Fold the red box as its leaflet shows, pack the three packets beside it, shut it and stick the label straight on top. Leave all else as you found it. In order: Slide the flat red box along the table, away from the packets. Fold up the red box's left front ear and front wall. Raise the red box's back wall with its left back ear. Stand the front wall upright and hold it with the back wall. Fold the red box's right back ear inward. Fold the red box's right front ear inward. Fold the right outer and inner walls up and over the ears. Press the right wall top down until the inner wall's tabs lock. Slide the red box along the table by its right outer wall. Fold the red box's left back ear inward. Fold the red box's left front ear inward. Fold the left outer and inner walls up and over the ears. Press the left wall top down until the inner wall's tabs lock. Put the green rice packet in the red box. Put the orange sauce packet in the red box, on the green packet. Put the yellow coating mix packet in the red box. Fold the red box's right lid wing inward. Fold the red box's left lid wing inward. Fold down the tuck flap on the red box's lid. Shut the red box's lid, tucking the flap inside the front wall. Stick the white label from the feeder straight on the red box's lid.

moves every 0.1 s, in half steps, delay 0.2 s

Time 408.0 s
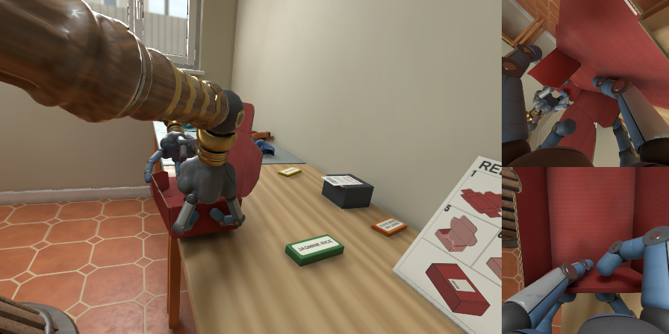C519 R479583398485595529593523471003t500508674i534500632m503531629r469497629e449490285 L455583461533550419483587547046t500531686i602500679m500466632r417500679e332518532

R494494511447500475500t500502499e572438602
R495508509442498471500t500501500m499502501r498501502e569448628
R495514507446498472500t500499501m501501500e554466634
R496516505455500478500t500500499r503498500e536482619
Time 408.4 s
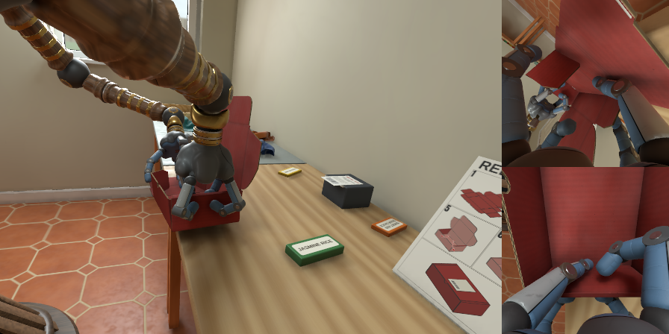C519 R479581397501600496595498468011t500504676i534500632m497535633r463502632e461479302 L455583462533550420483587547045t500531686i602500679m500466632r417500679e333518532

R497516501464500483500t500503498m503498498r504497499e521494597
R497516497470500487500t500505497m507496497r505497497e513500583
R498516495476500489500m508496496r506496497
R497514497t500510495m510495496r507495495
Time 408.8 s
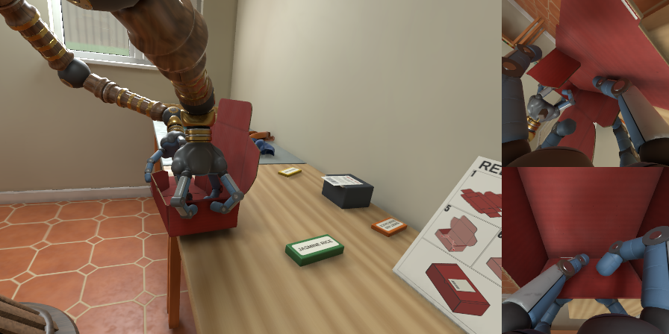C519 R480584397514595472593478470025t500495681i534500632m493540636r458503638e466477320 L455583462533550420483587547046t500532686i602500679m500466632r417500679e333517533

R495514496t500511494r509495494
R495516496t500512493m511493494r510494493
R495516496t500514492m512492493r511494491
R495516496m513491492r512493490
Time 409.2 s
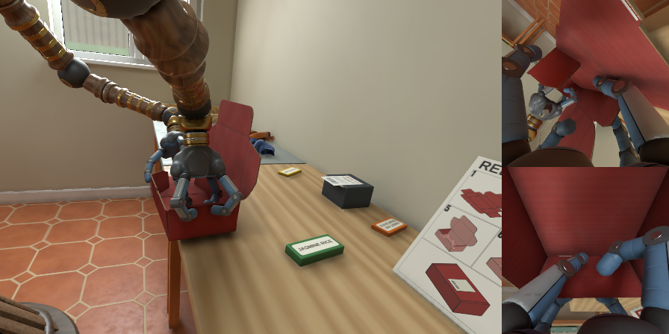C519 R480586397516594470592475470028t500494682i534500632m493541638r457504640e466478323 L455583462533550420483587547047t500532686i602500679m500466632r417500679e332518533

R494514498m514490491r513493489
R494512498t500515492m514490490r514493488
Rt500516491m515489489r515492487
Rt500517491m515488488r516492486
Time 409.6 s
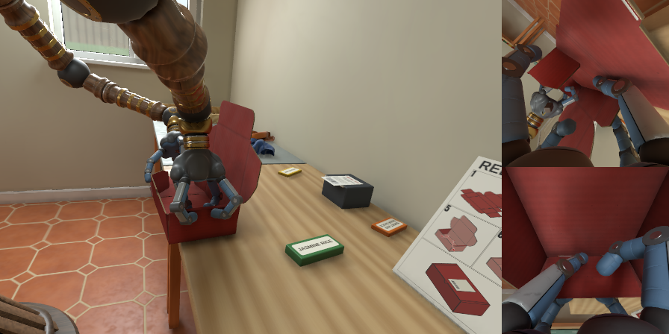C519 R481588396515595471592476470028t500493682i534500632m494542638r457505639e466479321 L455583462533550420483587547047t500532686i602500679m500466632r417500679e332518533

Rt500518490m516487486r516491485
Rt500519489m516487485r517491484
Rt500521487m516486484r517491483
R494508498494498504500t500523486m517485483r518490482
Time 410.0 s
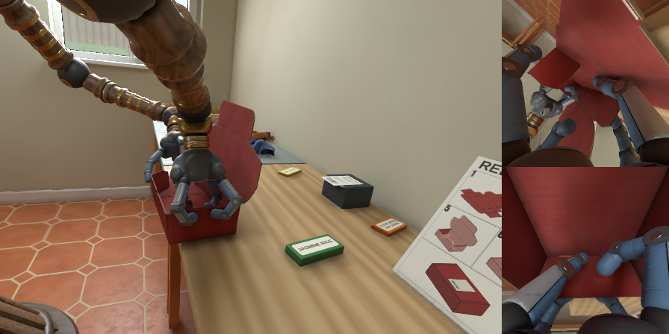C519 R481588396515595472592476469028t500494682i534500632m494541638r457505639e465479321 L455583462533550420483587547047t500532686i602500679m500466632r417500679e333518533

R498508495516496514500m517485482r518490481e491508461
R499506491533496522500t500524485m515485481r518490480e477514420
R500504489538496524500t500524485m514485480r517491478e465526411
R497502490538496524500t500523485m510486481r515492478e458534420
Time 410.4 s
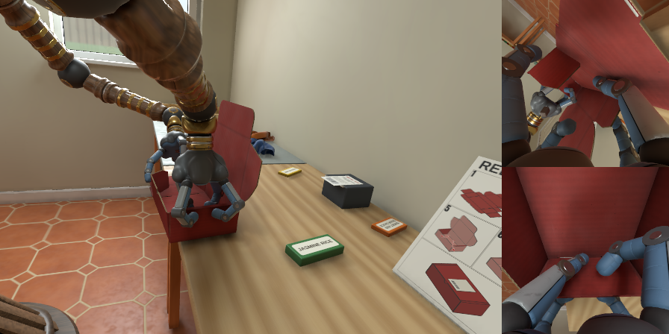C519 R481587397502600498594497467019t500498680i534500632m503537631r465500632e461480305 L454583462533550420483587547047t500532686i602500679m500466632r417500679e332518533

R498494495540498525500m508488483e453538428
R498484499536498519500m503491490r509496489
R500472500522498510500m500495498r503499493
R500466500504500501500t500513490m499498503r501500498
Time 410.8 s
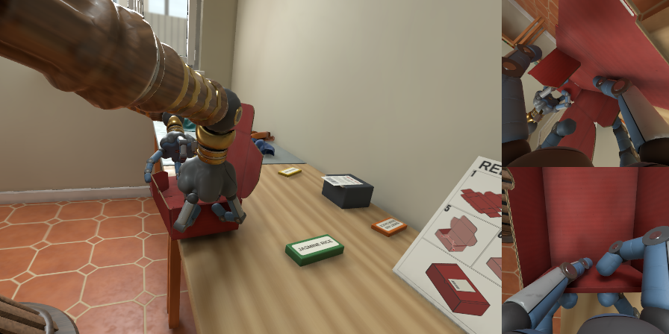C519 R480584398484594530593524472000t500510673i534500632m511525614r479494612e450489286 L455583461533550420483587547046t500531686i602500679m500466632r417500679e332518532

R499470502482500491500m498500505r499500503
R495480507466500482500t500509493m498501507r498501507e556442558
R492494510453500477500t500508494m498502508r497502508
R492508512444500474500t500507495m498502509r495499514
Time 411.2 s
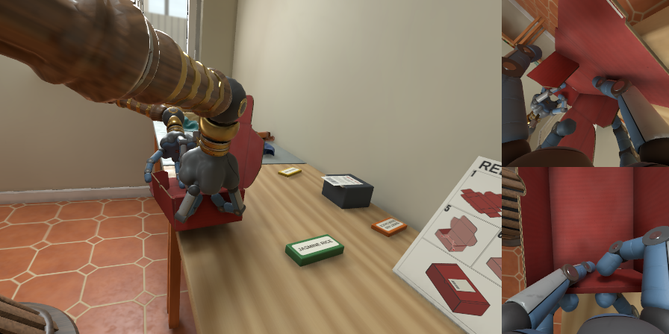C519 R480579398490598519594516469000t500510673i534500632m507525616r477495611e454483289 L455583461533550420483587547045t500530686i602500679m500466632r417500679e332518532

R492516512440498471500t500507495m501500506r498501510
R493520508442498473500t500509494m501500507r498501510e548472653
R497520503452500479500m502500507r499501509e533484635
R496520501463500485500m503501509r499501509
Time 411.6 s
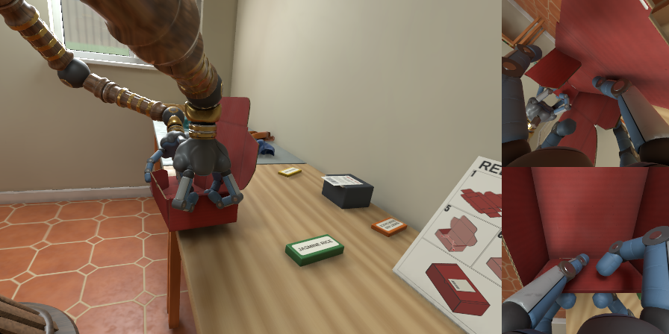C519 R480582398510598482594485469021t500490683i534500632m499531621r468500622e465475311 L455583462532550420483587547046t500531686i602500679m500466632r417500679e333518533

R495520496470500489500m505501508r499499508
R498516493475498491500t500523487m504502507r499498507
Rt500512492m501503506r499499505
R500506494494500500500t500511492m501503507
